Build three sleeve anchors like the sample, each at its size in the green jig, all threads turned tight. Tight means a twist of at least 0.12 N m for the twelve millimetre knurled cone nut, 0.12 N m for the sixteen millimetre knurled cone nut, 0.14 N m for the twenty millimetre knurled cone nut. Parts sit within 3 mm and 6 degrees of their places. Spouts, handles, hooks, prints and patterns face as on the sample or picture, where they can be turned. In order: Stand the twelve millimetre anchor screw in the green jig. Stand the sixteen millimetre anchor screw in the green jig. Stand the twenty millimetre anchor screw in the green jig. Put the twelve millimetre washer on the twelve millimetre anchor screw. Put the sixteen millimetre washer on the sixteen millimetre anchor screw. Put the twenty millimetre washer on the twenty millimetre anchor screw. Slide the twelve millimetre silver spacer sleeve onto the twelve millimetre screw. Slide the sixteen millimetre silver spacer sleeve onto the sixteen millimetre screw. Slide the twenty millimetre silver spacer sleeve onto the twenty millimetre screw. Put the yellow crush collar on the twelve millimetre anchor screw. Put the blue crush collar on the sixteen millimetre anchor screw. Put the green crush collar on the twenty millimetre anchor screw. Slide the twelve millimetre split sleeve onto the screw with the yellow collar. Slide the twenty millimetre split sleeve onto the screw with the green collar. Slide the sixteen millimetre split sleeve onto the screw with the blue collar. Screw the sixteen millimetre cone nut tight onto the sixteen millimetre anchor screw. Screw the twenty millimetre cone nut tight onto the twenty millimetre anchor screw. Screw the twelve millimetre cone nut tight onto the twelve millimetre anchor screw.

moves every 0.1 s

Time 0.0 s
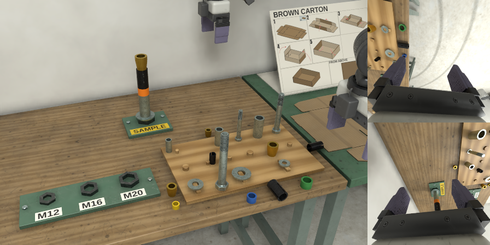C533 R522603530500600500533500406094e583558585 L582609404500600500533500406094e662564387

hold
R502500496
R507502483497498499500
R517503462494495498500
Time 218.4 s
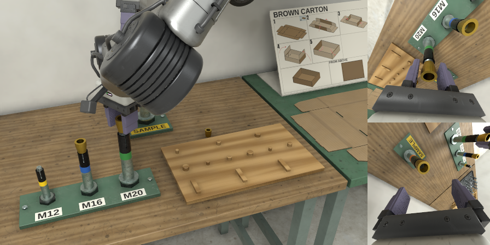C533 R463595515492591459490459410094e543571558 L465622437500600500416500554040e492551364

L500500500500446500500
L500500500500445500500
L500500501500446500500
L500500500500446500500
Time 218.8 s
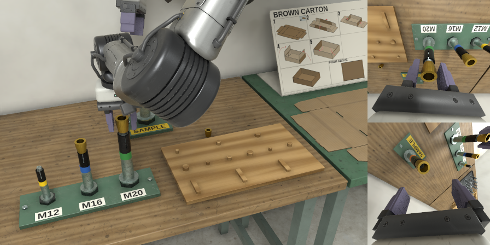C533 R463595515492591459490459410094e543571558 L465622437500600500401500486040e498556364

L500500500500446500500
L500501500500446500500
L500501500500446500500
L500500500500446500500
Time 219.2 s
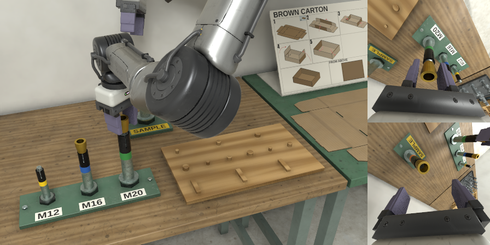C533 R463595515492591459490459410094e543571558 L465622437500600500450500413040e505563367

L500500500500446500500
L501500500500446500500
L501500500499446500500
L500500500499446500500
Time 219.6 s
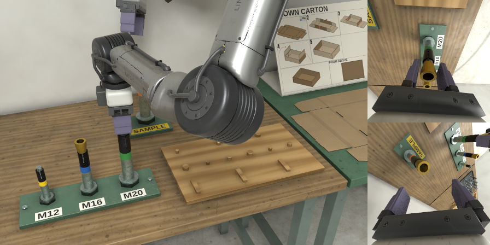C533 R463595515492591459490459410094e543571558 L465622437500600500529500404040e515571372

L500500501500446500500
L500500500500446501500
L500501500500446501500
L500501500500446500500
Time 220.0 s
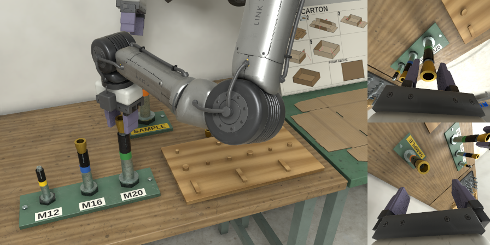C533 R463595515492591459490459410094e543571558 L465622437500600500589500455040e527579383

L500500500500446500500
L500500500500446500500e522514535
L500500501500446500500
L500500500499446500500
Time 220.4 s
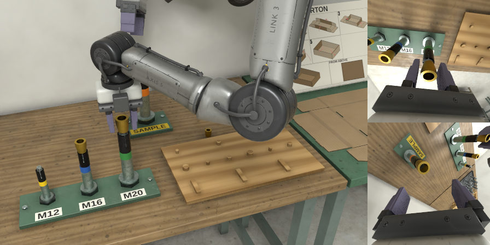C533 R463595515492591459490459410094e543571558 L465622437500600501597500524040e537586399

L500500501499446500500e518508543
L500500501500450500500e517505552
L500500500500469500500
L500500501499489500500
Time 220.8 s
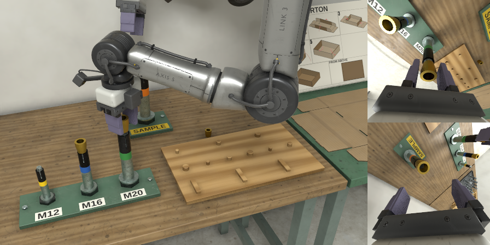C533 R463595515492591459490459409094e543571558 L465622437501600501552499585040e544588418

L499499499499499501500
L499499500500501501481
L500500501
hold
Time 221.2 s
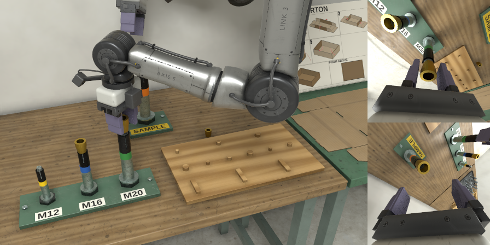C533 R463595515492591459490459410094e543571558 L465622437500600500551500586039e544588418

hold
hold
hold
L500500500500503500500e500500505
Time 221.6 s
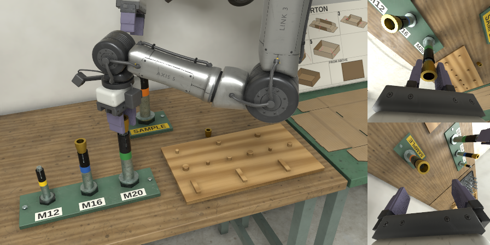C533 R463595515492591459490459410094e543571558 L465622437500600500551500586030e544588418

L500500500500522500500e499500499
L500500500500543500500
L499500500500553500500e486497455
L500500500500554500500e481493448
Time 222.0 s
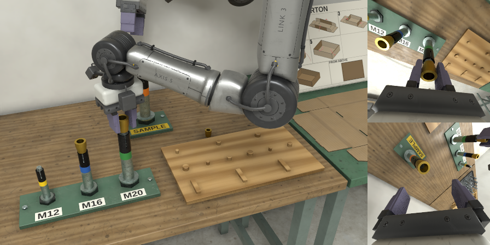C533 R463595515492591459490459410094e543571558 L465622437500600500588500548030e541588409

L500500500500554500500
L500500500500554500500
L500500500500554500500e476486460
L500500500500554500500
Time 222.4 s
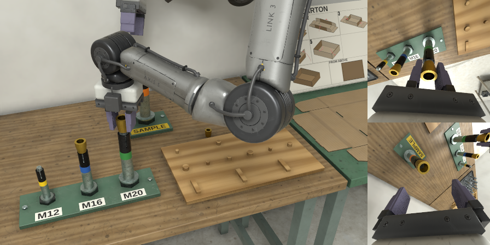C533 R463595515492591459490459410094e543571558 L465622437500600500595500470030e532583390

L500500500500554500500
L500500500500554500500
L500500500500554500500
L500500500500554500500
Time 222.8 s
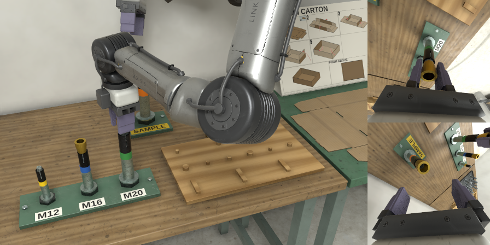C533 R463595515492591459490459410094e543571558 L465622437500600500544500410030e521575377

L500500500500554500500
L500500500500554500500
L500500500500554500500
L500500500500554500500
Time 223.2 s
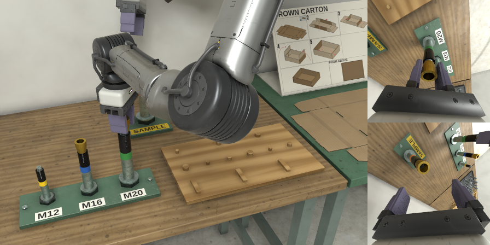C533 R463595515492591459490459410094e543571558 L465623437500600500465500406030e510567369

L500500500499554500500
L500500500499554500500
L500500500500554500500
L500500499500554500500
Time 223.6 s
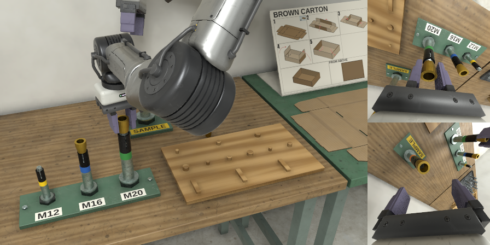C533 R463595515492591459490459410094e543571558 L465623437500600500408500461030e501559366

L500500499500554500500
L500500500500554500500
L500500500500554500500
L500500500500555500500
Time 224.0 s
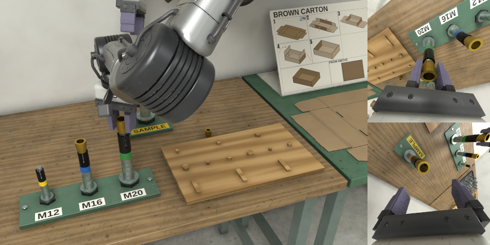C533 R463595515492591459490459410094e543571558 L465623437500600500408500539030e494553364

L500500500500555500500
L500500500500554500500
L500500500500554500500
L500500500500554500500
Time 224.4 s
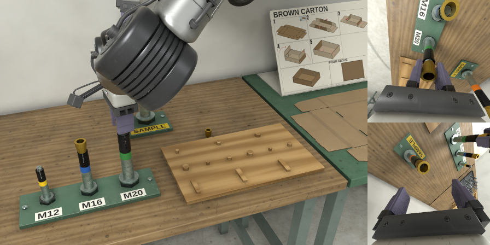C533 R463595515492591459490459410094e543571558 L465623437500600500466500594030e489548364

L500500500500554500500
L500500500500554500500
L500500500500554500500
L500500500500554500500
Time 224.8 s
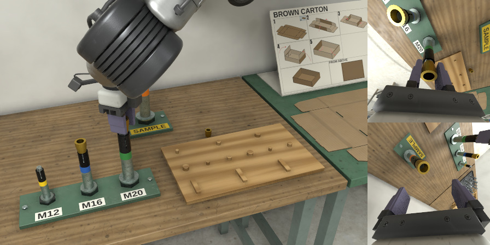C533 R463595515492591459490459410094e543571558 L465623437500600500544500590030e484543365

L500500500500555500500
L500500500500551500510
L500500500500532500500
hold
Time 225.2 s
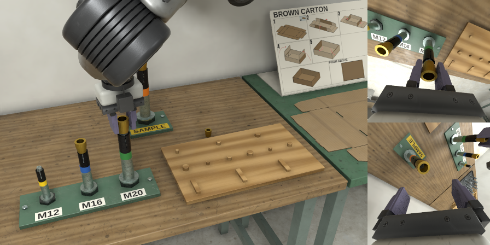C533 R463595515492591459490459410094e543571558 L465623437500600500591500542030e481540365

hold
hold
hold
hold
hold
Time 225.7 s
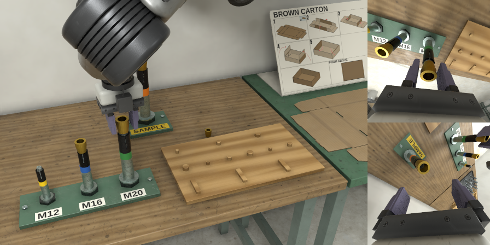C533 R463595515492591459490459410094e543571558 L465623437500600500591500541040e481540365

L500500501500478500500
L500500501500455500500
L500501500500446500500
L500500499500446500500
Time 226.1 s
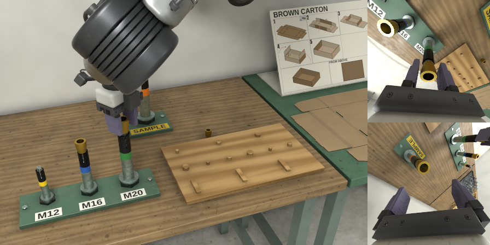C533 R463595515492591459490459410094e543571558 L465623437500600500550500587040e484543365

L500500500500446500500
L500500500500446500500
L500500500500446500500
L500500500500446500500
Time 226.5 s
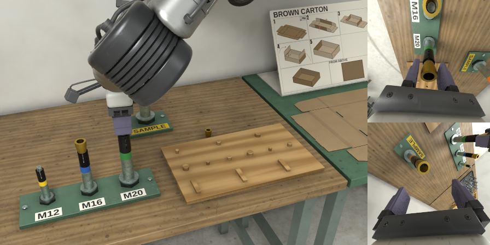C533 R463595515492591459490459410094e543571558 L465623437500600500481500598040e488547364

L500500500500446500500
L500500500500446500500
L500500500500446500500
L500501500500446500500
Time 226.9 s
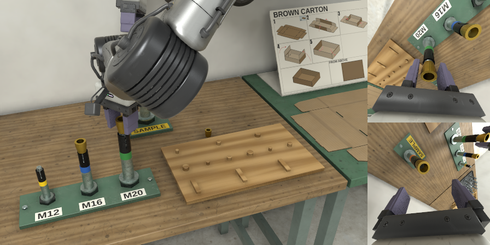C533 R463595515492591459490459410094e543571558 L465623437500600500411500545040e493552364

L500501500500446500500
L500500500499446500500
L500500500500445500500
L500500500500445500500
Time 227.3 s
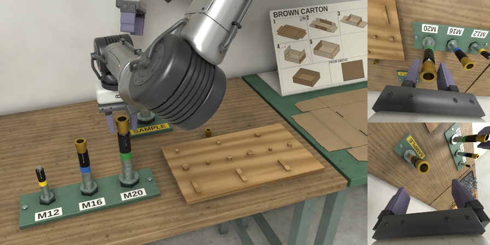C533 R463595515492591459490459410094e543571558 L465623437500600500406500466040e499557365

L501500500500446500500
L500500501500446500500e521519508
L500500500500446500500
L500501499500446500500
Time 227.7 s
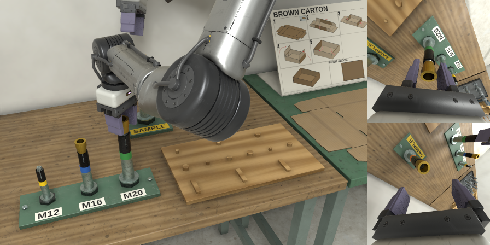C533 R463595515492591459490459410094e543571558 L465623437500600500460500409040e508565368

L500500500500446500500
L500500500500446500500
L500500500500446500500
L500500500499446500500
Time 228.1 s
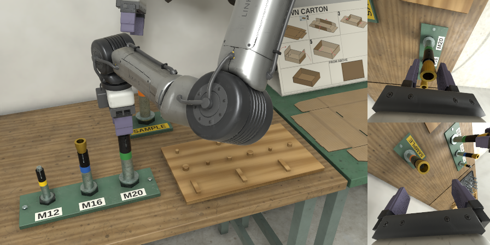C533 R463595515492591459490459410094e543571558 L465623437500600500539500408040e518573374

L500500501499446500500
L500501501500446500500
L501501500500447500500
L500500500500447501500
